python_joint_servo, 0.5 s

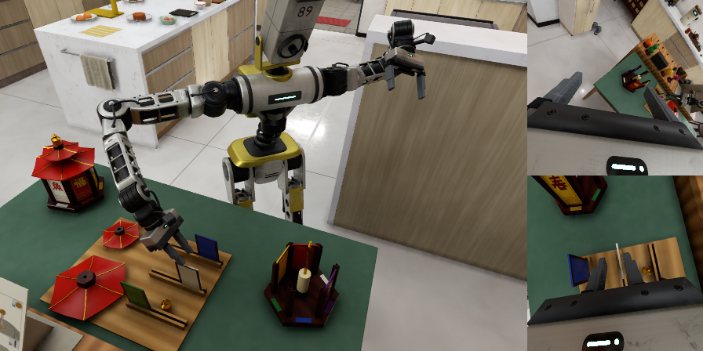R joints 55 92 -72 98 -61 49 -57, 417 -424 172, 39 42 -82, 73 -68 0, 31. L joints 108 105 -52 134 -64 79 39, 304 311 496, 74 -32 -59, -15 -94 32, 110. Torso joints 456. Base. Camera 1049 -472 953, -71 31 -63, 37 93 3
right.servo_j([0.959, 1.606, -1.260, 1.703, -1.066, 0.856, -0.986])
right.gripper.move(0.031)
left.servo_j([1.888, 1.829, -0.902, 2.344, -1.120, 1.373, 0.685])
left.gripper.move(0.110)
torso.move(0.456)
base.move(0.000, 0.000, 0.000)

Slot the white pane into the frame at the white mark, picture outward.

right.servo_j([0.908, 1.541, -1.296, 1.660, -1.079, 0.775, -1.010])
